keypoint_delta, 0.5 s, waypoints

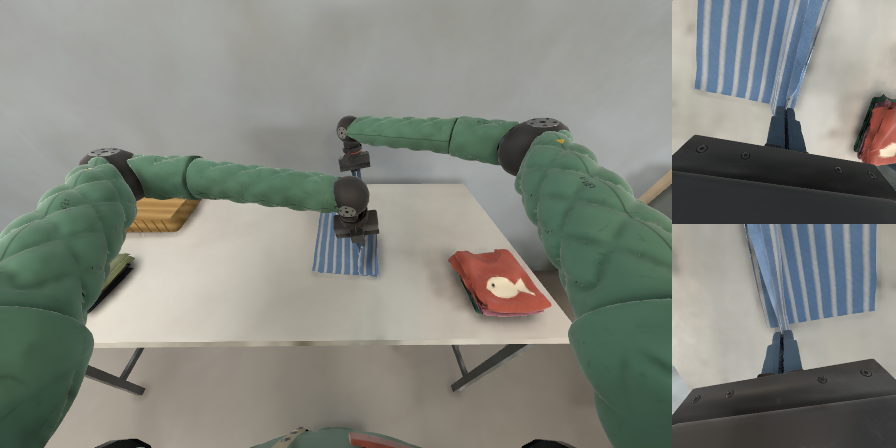R 87 483 745, 20 96 -19, -98 21 4, 3. L 72 483 446, 21 95 23, 98 -21 -4, 2. Base. Head 0 42. Camera 1430, 0 68 73, 100 0 0

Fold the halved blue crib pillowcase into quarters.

R443547502523491501516497502 L442549503515494498524495498 B500500500
